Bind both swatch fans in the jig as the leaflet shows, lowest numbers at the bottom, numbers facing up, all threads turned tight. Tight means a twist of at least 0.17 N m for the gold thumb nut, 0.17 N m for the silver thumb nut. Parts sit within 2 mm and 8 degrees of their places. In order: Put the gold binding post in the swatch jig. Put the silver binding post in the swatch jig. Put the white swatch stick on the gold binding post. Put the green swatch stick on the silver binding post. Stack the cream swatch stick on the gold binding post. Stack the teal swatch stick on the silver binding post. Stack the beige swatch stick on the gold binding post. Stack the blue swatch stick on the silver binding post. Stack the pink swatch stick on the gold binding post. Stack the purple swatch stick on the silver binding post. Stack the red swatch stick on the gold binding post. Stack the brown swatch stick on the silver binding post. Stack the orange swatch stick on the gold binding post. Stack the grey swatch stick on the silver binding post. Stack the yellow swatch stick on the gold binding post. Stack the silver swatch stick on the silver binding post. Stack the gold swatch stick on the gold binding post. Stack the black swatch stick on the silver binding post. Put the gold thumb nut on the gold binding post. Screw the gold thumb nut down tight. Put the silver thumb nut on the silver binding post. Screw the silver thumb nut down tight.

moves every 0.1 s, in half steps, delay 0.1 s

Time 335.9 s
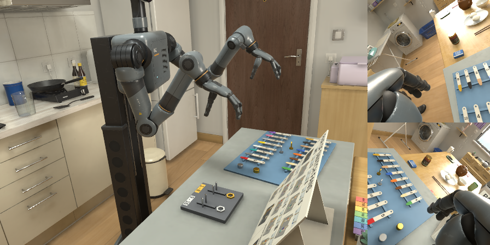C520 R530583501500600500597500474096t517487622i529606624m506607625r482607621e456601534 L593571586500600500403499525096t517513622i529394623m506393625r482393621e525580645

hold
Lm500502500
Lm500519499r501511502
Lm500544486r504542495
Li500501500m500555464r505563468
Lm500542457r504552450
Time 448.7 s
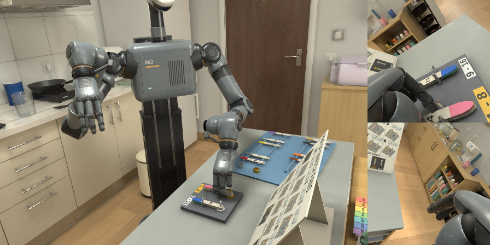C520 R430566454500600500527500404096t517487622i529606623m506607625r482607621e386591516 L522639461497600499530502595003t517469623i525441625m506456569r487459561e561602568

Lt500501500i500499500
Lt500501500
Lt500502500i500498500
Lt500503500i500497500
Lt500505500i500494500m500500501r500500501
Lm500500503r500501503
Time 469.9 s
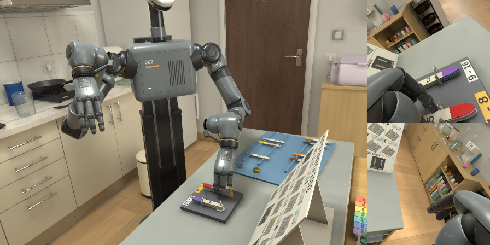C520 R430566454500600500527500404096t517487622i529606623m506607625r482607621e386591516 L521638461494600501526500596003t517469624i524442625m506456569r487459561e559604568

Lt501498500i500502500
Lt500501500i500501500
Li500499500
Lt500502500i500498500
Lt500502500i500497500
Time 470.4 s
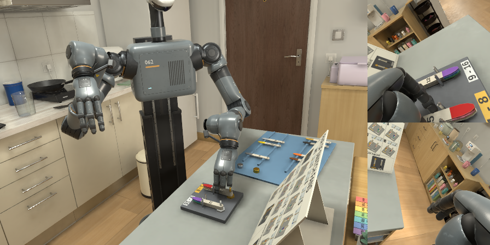C520 R430566454500600500527500404096t517487622i529606623m506607625r482607621e386591516 L521638461494600501527500596005t516470624i525441626m506456569r487459561e559604568

Lt500503500i500497500
Lt500505500i501493500m500500502r500501502
Lt500503500m500500504r500501504
Lm500500504r500501504
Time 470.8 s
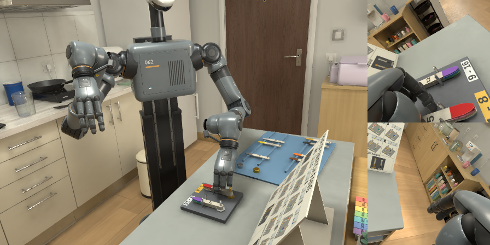C520 R430566454500600500527500404096t517487622i529606623m506607625r482607621e386591516 L522638461494600501526500596010t516474624i525437626m506456570r487459561e559604568

Lm500500503r500500503
Li500500499m500500502r500500502
hold
Lr500500501
hold
L503482503
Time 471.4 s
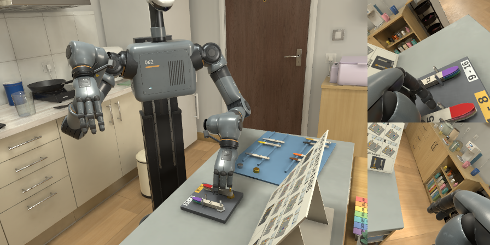C520 R430566454500600500527500404096t517487622i529606623m506607625r482607621e386591516 L522638461494600501526500596014t516475624i525433625m506457575r487460566e559604568

L507450508
L526442526500502500500
L552464550500506500500
L574486567500506497500
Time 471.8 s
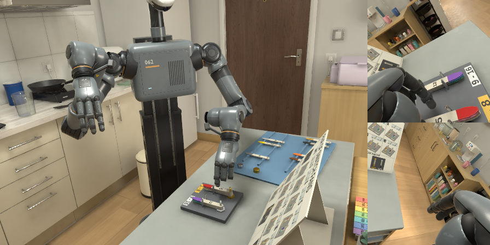C520 R429566454500600500527500404096t517487622i529606623m506607625r482607621e386591516 L524630463494600501527501596014t516475624i525433625m506457575r487460566e561603569

L581496572500506497500
L579500574501506498500e533486583
L578500573501506498500
L579500568501506498500
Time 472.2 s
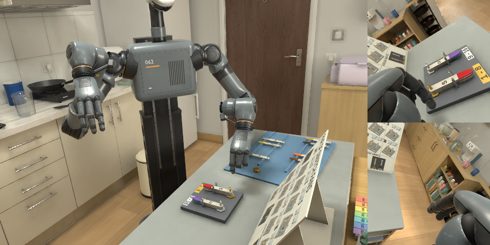C520 R430566454500600500527500404096t517487622i529606623m506607625r482607621e387591516 L540628478495600501531501595014t516475624i525433625m506457575r487460566e570600585

L585500563501506498500
L590502554501506498500
L596502544500506497500
L601500535500506497500
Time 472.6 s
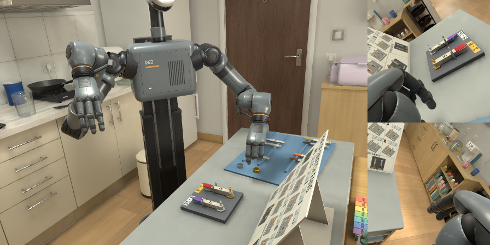C520 R430566454500600500527500404096t517487622i529606623m506607625r482607621e387591516 L556628491496600501535501594014t516475624i525433625m506457575r487460566e576594601

L601500527501506498500
L602500523501506498500e517478511
L606500521500506497500
L603500521498506499500
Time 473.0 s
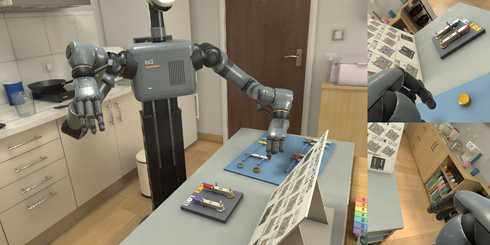C520 R430566454500600500527500404096t517487622i529606623m506607625r482607621e386591516 L580628498498600500540500592014t516475624i525433625m506457575r487460566e581587607

L602500523501506498500
L601506522501504498500
L596514521500504497500
L577526516500504497500
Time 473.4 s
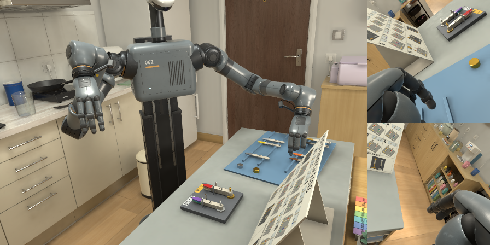C520 R430566454500600500527500404096t517487622i529606623m506607625r482607621e386591516 L602629503499600500544500590014t516475624i525433625m506457575r487460566e584583606

L548540510
L525538504501502498500
L507518501
L500502500
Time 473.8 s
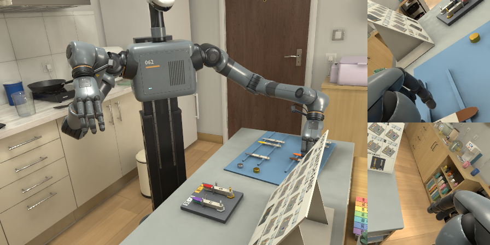C520 R430566454500600500527500404096t517487622i529606623m506607625r482607621e387591516 L614636506500600500546500589014t516475624i525433625m506457575r487460566e585583602

hold
hold
L500516503500502500500
L499530504
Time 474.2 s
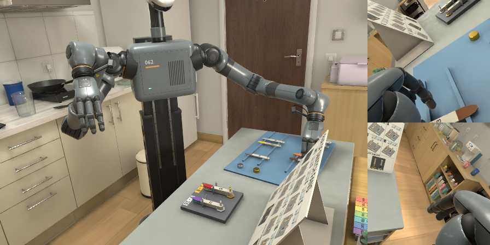C520 R430566454500600500527500404096t517487622i529606623m506607625r482607621e386591516 L614636506500600500546500589014t516475624i525433625m506457575r487460566e585583602

L500530503
L500522503
L499512502
hold
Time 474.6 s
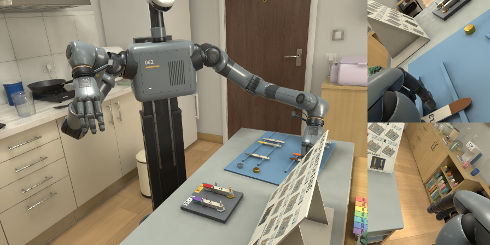C520 R430566454500600500527500404096t517487622i529606623m506607625r482607621e386591516 L615642506500600500547500588014t516475624i525433625m506457575r487460566e584585602

L500500500
hold
Lt501496500i500501500
Lt501494500i500504500
Lt500494500
Lt500495500i500504501
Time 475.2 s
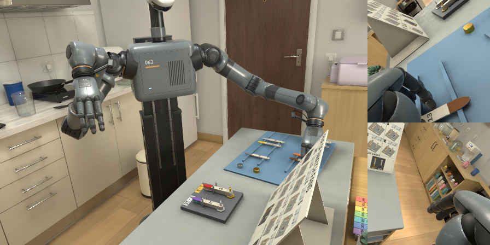C520 R430566454500600500527500404096t517487622i529606623m506607625r482607621e387591516 L614642506500600500547500588013t517474624i525433625m506457575r487460566e584585602

Lt500495499i500504500
Lt500494500i499505500
Lt500495500i499506500
L500500500t500499499i500503499
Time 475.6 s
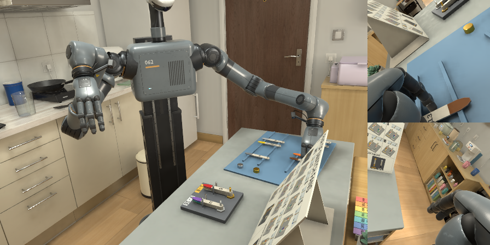C520 R430566454500600500527500404096t517487622i529606623m506607625r482607621e386591516 L614642506500600500547500588004t517468624i525438625m506457575r487460566e584585602

Lt501497498i500504498m500500498r500500498
Lm500500497r500500497
Lt501493499i499506499
Lm500500497r500500497
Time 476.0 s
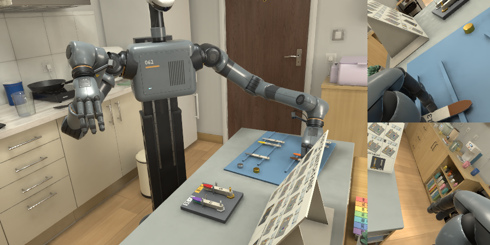C520 R430566454500600500527500404096t517487622i529606623m506607625r482607621e386591516 L614643506500600500547500588003t516468623i525440625m506456573r487460565e584585602

hold
hold
L498496499
L491478498
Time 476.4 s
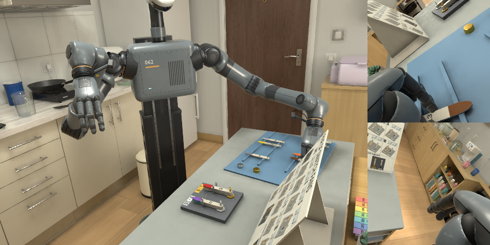C520 R430566454500600500527500404096t517487622i529606623m506607625r482607621e387591516 L614642506500600500547500588002t516467624i525440626m506456570r487460562e584585602

L478456495
L452446490499498502500
L424446483499496502500
L408460480500496500500
